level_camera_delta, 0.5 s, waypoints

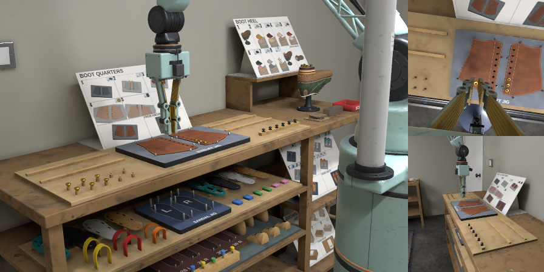R -120 369 1507, -1 100 -2, 72 2 70, 12. Camera 477, -1 26 97, 100 2 0

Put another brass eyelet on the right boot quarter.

R555518602502500500494
